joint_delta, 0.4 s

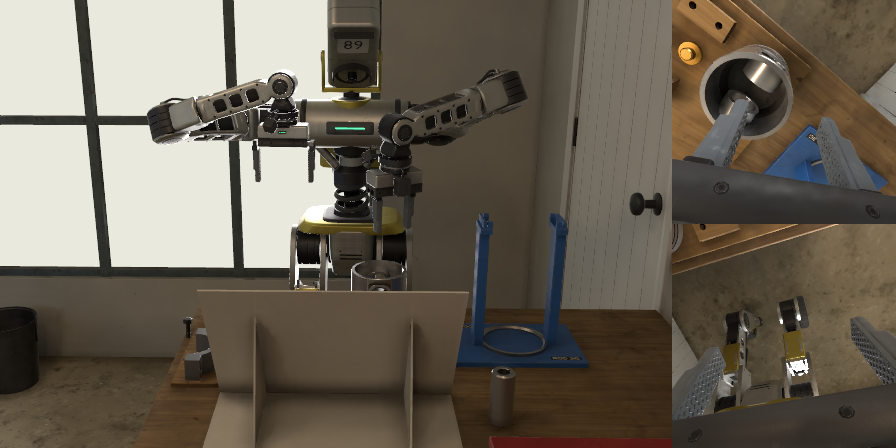R joints 98 43 -68 126 -69 108 -93, 311 -142 288, 0 0 -100, 0 -100 0, 110. L joints 118 28 -115 97 -64 77 87, 438 105 218, -5 -2 -100, -46 89 0, 60. Torso joints 410. Base. Camera 2078 77 737, -95 -5 -30, -6 100 0

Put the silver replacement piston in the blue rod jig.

R499501500501499499500500 L520448435509512420939500
